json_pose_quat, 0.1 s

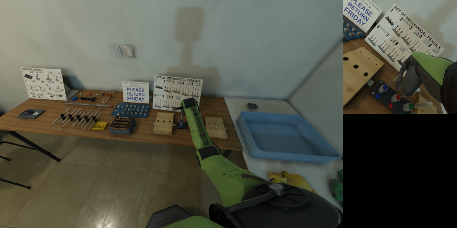R 675 -275 146, 8 -4 -100, 96 -26 9, 0, tips 18 36 106, 19 53 108, 6 44 64, -10 43 57. Base. Head -17 45. Camera 128 -24 737, 67 -20 -71, -29 -96 0
{"arm": {"position": [0.675, -0.275, 0.146], "rotation": [0.041, 0.794, 0.606, 0.018], "gripper": 0.000, "thumb": [0.018, 0.036, 0.106], "index": [0.019, 0.053, 0.108], "middle": [0.006, 0.044, 0.064], "ring": [-0.010, 0.043, 0.057]}, "base": [0.000, 0.000, 0.000], "head": [-0.293, 0.791]}

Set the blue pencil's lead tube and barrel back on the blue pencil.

{"arm": {"position": [0.675, -0.276, 0.140], "rotation": [0.043, 0.795, 0.605, 0.018], "thumb": [0.018, 0.039, 0.105], "index": [0.020, 0.049, 0.105], "middle": [0.006, 0.044, 0.065], "ring": [-0.010, 0.043, 0.056]}}
